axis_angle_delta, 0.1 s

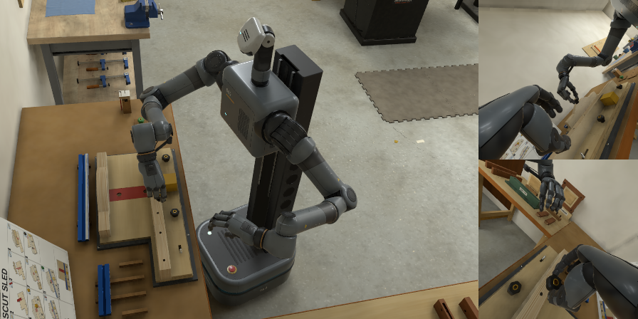R 491 112 178, 1 3 -100, 15 99 3, 15, tips 17 24 123, 25 66 125, 6 45 63, -14 42 56. L 368 342 205, 38 -55 -75, -43 61 -67, 45, tips 17 -16 123, 26 -77 125, 6 -77 125, -15 -78 121. Base. Camera 848 1089 1454, -39 -57 -72, -87 49 8

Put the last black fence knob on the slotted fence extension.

right position: -0.3 6.1 -0.7; rotation: 0.63 -0.77 -0.13 0.6; gripper: 0.0; thumb: 0.4 1.9 -0.5; index: -0.2 -2.0 -0.7; middle: 0.0 0.0 0.0; ring: 0.0 -0.1 0.1
left position: 0.0 0.0 0.0; rotation: -0.74 -0.55 -0.40 0.1; thumb: 0.0 0.1 0.0; index: 0.0 0.1 0.0; middle: 0.0 0.0 0.0; ring: 0.0 0.1 0.0
base: 0.0 0.0 0.0
